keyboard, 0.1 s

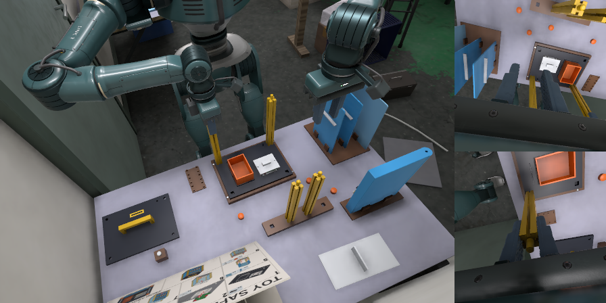R -102 565 490, 0 100 0, 36 0 -93, 20. L 176 465 416, 0 100 0, -93 0 -36, 32. Base. Camera 768, -8 81 58, 100 10 0

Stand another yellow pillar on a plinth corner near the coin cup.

R> z12
